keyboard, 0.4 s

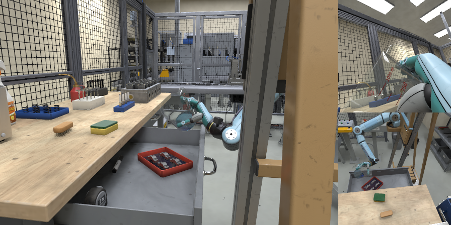R 51 210 975, -94 10 33, 14 -77 62, 96, tips 16 -16 122, 20 108 123, 3 106 125, -13 104 122, -28 103 103. Camera 420, 0 21 98, 100 0 0

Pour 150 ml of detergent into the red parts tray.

> a39 r34 s27 k10 q12 j4 x3
